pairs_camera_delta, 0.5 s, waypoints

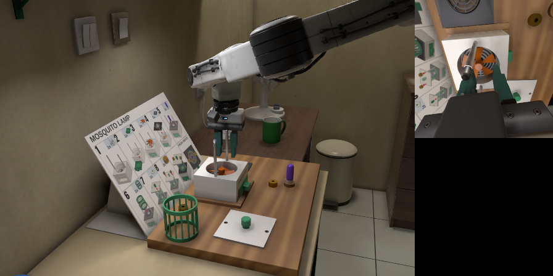R 54 38 1098, 2 93 37, 97 7 -23, 30. Base. Camera 1359, -3 -93 -37

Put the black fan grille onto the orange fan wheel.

position x=+70 y=-31 z=+69 rotation rx=-1.4 ry=-46.0 rz=-18.8 grip=+16 | base forward=+0 left=+0 turn_left=+0.0
